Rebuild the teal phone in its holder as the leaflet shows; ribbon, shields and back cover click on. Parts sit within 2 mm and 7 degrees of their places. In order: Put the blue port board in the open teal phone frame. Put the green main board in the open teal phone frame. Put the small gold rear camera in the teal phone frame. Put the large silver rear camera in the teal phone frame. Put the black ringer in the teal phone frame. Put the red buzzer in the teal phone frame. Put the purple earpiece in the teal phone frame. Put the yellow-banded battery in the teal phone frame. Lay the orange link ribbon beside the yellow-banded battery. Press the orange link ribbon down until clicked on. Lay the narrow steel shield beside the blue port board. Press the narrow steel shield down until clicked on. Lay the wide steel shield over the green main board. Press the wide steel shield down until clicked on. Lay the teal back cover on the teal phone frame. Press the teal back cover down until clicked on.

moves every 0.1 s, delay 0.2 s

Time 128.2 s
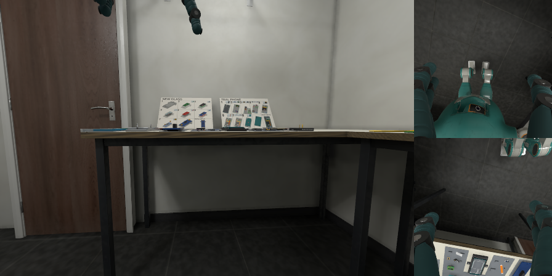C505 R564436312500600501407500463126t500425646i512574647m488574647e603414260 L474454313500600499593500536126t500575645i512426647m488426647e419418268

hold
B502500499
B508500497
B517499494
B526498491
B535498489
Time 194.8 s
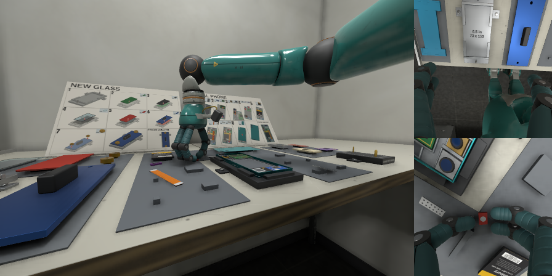C504 R491522342500600500446500416019t500481629i512517630m488517631e564466328 L424470271501600499593500536126t500575645i512426647m488426647e374437222

Rt500505500i500495500m500495500
Rm500495500
Rt500504500i500495500m500495500
hold
Rt500498500i500500501m500499500
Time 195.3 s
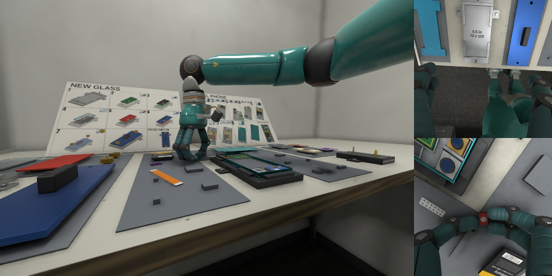C504 R491522342500600500446500416010t500486629i512513630m488513631e564466328 L424470271501600499593500536126t500575645i512426647m488426647e374437222

Rt500501499i500498499m500498499
Rt500504498i500496498m500496498
Rt500507497i500495497m500495497
Rt500506497
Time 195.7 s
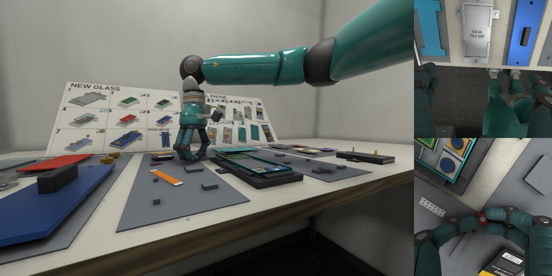C504 R491522342500600500446500416007t500487629i512511630m488510630e564466328 L424470271501600499593500536126t500575645i512426647m488426647e374437222

R500499500i500495498m500494498
R500495500
R500490500
R500486500
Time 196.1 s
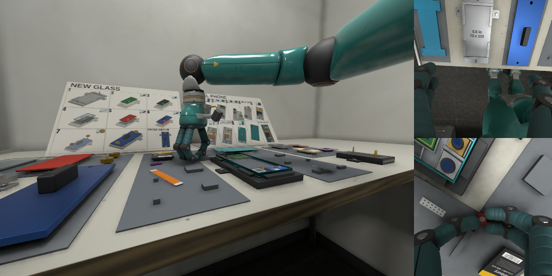C504 R491522342500600500446500416006t500487629i512510630m488510630e564466328 L424470271501600499593500536126t500575645i512426647m488426647e374437222

R500485500
R499489500m500495497
Ri500496498
Rt500505497
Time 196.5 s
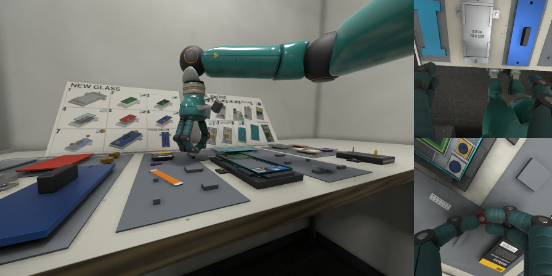C504 R491516342500600500446500416006t500487629i512510631m488510631e564463327 L424470271501600499593500536126t500575645i512426647m488426647e374437222

hold
R501500499m500496498
R505496497500495500500i500497498
R510491495500488500500
R516491492499479500500
R522494488499471500500
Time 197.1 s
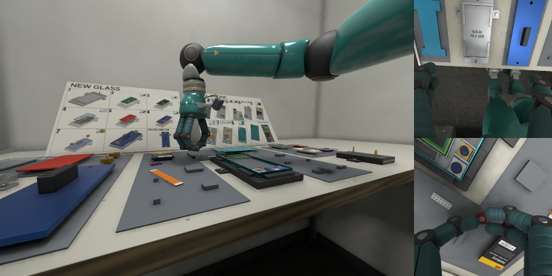C504 R492515342500600500448500415006t500487630i512510631m488510631e565462327 L424470271501600499593500536126t500575645i512426647m488426647e374437222

R525498486499465500500
R526499486500462500500
R525500486500463500500
R524501487499468500500
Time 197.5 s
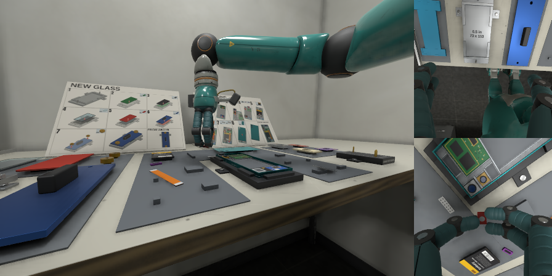C504 R500512337500600500486500401006t500487629i512510631m488510631e574462325 L424470271501600499593500536126t500575645i512426647m488426647e374437222

R520503489499476500500
R514504492500485499500
R507503496500493499500
R502501499
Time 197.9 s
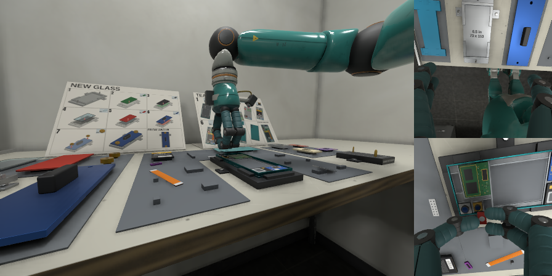C504 R510513332500600500532500405006t500487629i512510631m488510631e584462322 L424470271501600499593500536126t500575645i512426647m488426647e374437222

hold
hold
R500504500500499500500
R500509500
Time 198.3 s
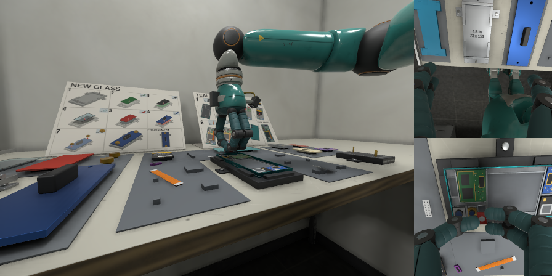C504 R512513331501600500538500407006t500487629i512510631m488510631e586462321 L424470271501600499593500536126t500575645i512426647m488426647e374437222

R500510500500499500500
R500508500
R500505500
hold
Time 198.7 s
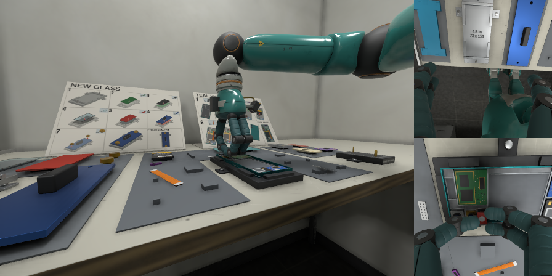C504 R512516331501600500539500408006t500487629i512510631m488510631e586463322 L424470271501600499593500536126t500575645i512426647m488426647e374437222

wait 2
Rt500504498i500497499
R500500499t500501499i500499499m500499499
Rt500499500i500501500m500501500
Rt500498500i500502500m500502500
Rt500496500i500504500m500504500
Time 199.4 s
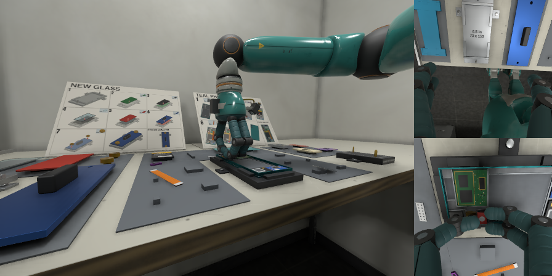C504 R512517331501600500539500408006t500487629i512510631m488510631e586464322 L424470271501600499593500536126t500575645i512426647m488426647e374437222

hold
hold
hold
hold
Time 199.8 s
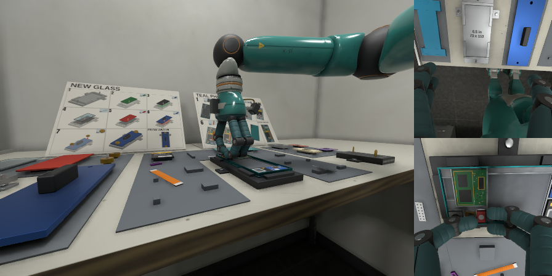C504 R512517330501600500539500408012t500484629i512513631m488513631e586464322 L424470271501600499593500536126t500575645i512426647m488426647e374437222

R500496500e502494499
R500492500
R500489500t500501500m500501500
R500490500
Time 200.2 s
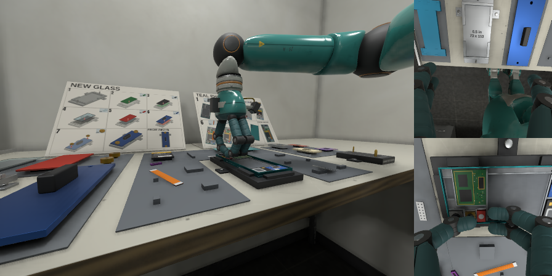C504 R512516330501600500539500408014t500483629i512514631m488514631e586463321 L424470271501600499593500536126t500575645i512426647m488426647e374437222

R500494501
hold
R500499500
hold
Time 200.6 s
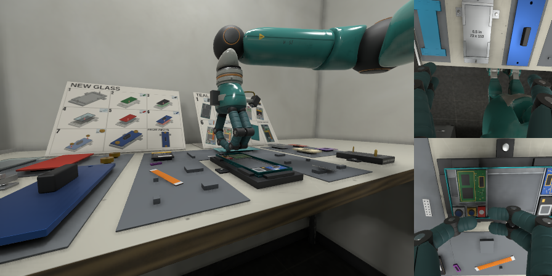C504 R512513331501600500539500408013t500484629i512514631m488515631e586461321 L424469271501600499593500536126t500575645i512426647m488426647e374437222

R499500500500499501500t500496500i500505500m500504500
R492499500500496501500t500492500i500509500m500508500
R484498500501493500500
R473498501502486501500
R464499501503478502500
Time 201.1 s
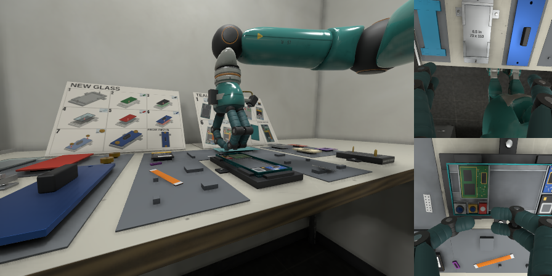C504 R510512331500600500543500409023t500479629i512519631m488519631e585461322 L424469271500600499593500536126t500575645i512426647m488426647e374437222

R458499501504470503500
R455500501504464504500
R453500501503462505500
R453500501503463505500
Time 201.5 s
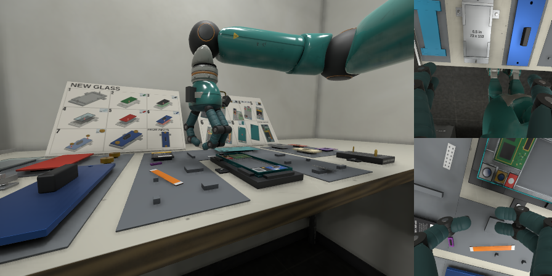C504 R494512331496600504572506431030t500476629i512523631m488523631e573463326 L424469271500600499593500536126t500575645i512426647m488426647e374437222

R457501501503468505500
R463502501501476504500e473502501
R472503501501483503500
R482504500501490502500
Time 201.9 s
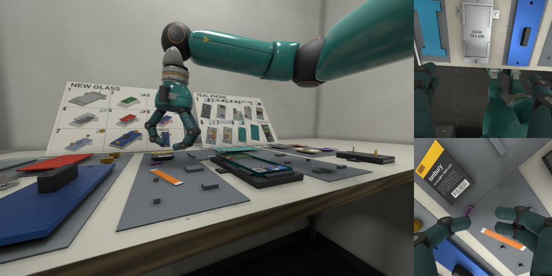C504 R475512331487599503596513474030t500476629i512523631m488523631e558466328 L424469271500600499593500536126t500575645i512426647m488426647e374437222

R491504500
R497501500500499501500
hold
hold
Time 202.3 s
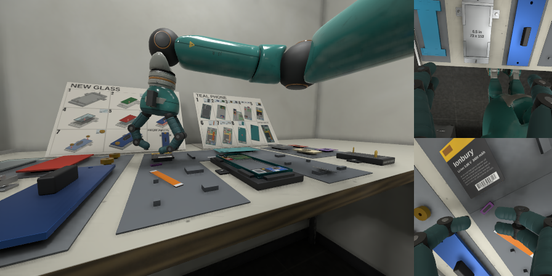C504 R465512336485599502598515486030t500476629i512523631m488523631e547465332 L421468275501600499593500536126t500575645i512426647m488426647e370435226

R501505500500494500500
R501511500500486500500
R501515501500482500500
R501515500500482500500
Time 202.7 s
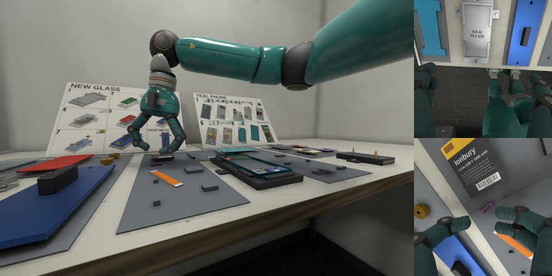C504 R465513336485599501599516493030t500476629i512523631m488523631e548465332 L421468275501600499593500536126t500575645i512426647m488426647e370435226

R501513500500488500500
R500511500
R496506499500499500500
R493502499
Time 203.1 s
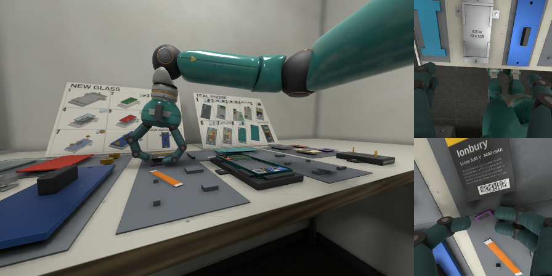C504 R465519336485599498598515514030t500476629i512523631m488523631e548469332 L421468275501600499593500536126t500575645i512426647m488426647e370435226

R491501499
R491501499
R491501499
R492501499
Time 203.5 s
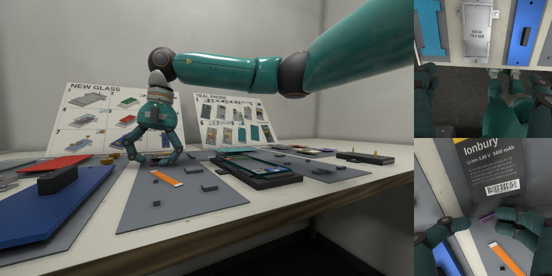C504 R462520335485599498598515514030t500476629i512523630m488523630e546470332 L421468275501600499593500536126t500575645i512426647m488426647e370435226

R495501499
Rt500506500i500496500m500496500
R499496500500501500500i500495500m500495500
R500491500500504500500
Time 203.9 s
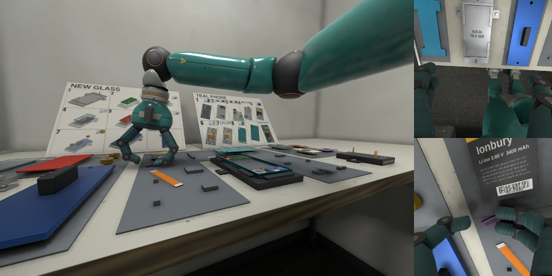C504 R460520335485599498598515514030t500476629i512523630m488523630e543470332 L421468275501600499593500536126t500575645i512426647m488426647e370435226

R500489500500513498500t500499500i500500501m500499500
R501492500500524496500t500504497i500495498m500495498
R500493500500534495500t500501500i500497500m500498500
R500493500499540494500t500505498i500494498m500494498
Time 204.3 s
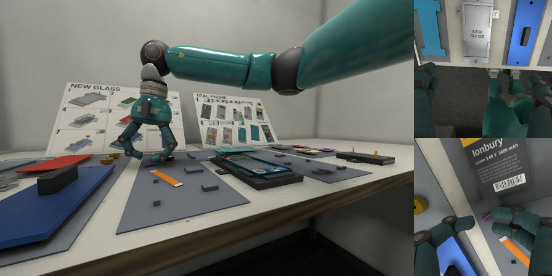C504 R460517335487599500599513501021t500480629i512519631m488519630e542468332 L421468275501600499593500536126t500575645i512426647m488426647e370435226

R500493500498542494500t500512494i500488495m500489495
R501494500497541495500t500502500i500498500m500498500
R501493501497535496500t500496503i500504502m500504502
R501494501497527497500
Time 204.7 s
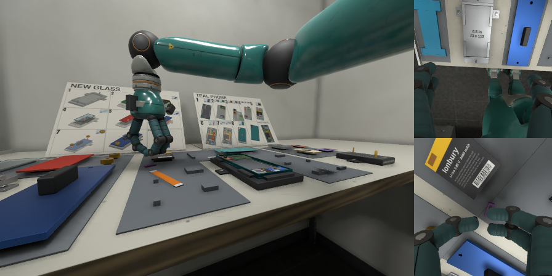C504 R460514335496600502584505446005t500489625i512511628m488511627e537465331 L421468275501600499593500536126t500575645i512426647m488426647e370435226

R500497500499515498500
R500499500500505499500
hold
hold
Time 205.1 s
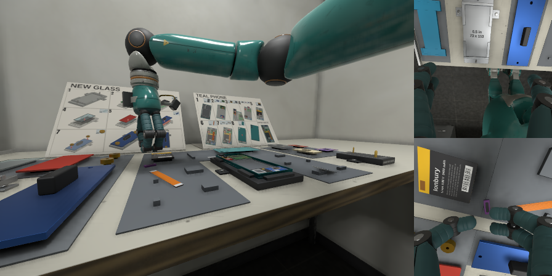C504 R461512335500600500562500421017t500483630i512516630m488516630e535463330 L421468275501600499593500536126t500575645i512426647m488426647e370435226

R502510498500496500500
R504519496500494500500
R504521497500495500500
R502516499500497500500
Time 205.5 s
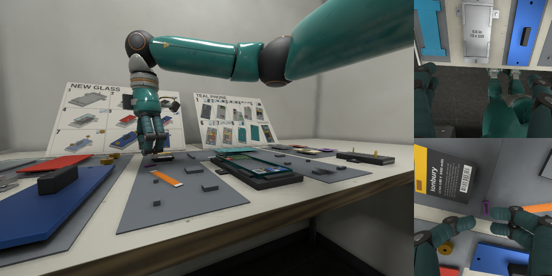C504 R461515334500600500564500423017t500482630i512517631m488517630e535464331 L421468275501600499593500536126t500575645i512426647m488426647e370435226

R500510499
hold
hold
Rt500505500i500496500m500496500
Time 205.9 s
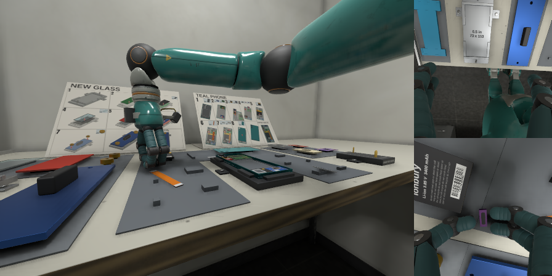C504 R462521334501600500567500426017t500482630i512517631m488517630e536468331 L421468275501600499593500536126t500575645i512426647m488426647e370435226

Rt500506500i500495500
Ri500495500m500495500
Rt500504500i500495500m500495500
Rt500503500i500495500m500495500
Rt500503500i500495500m500495500
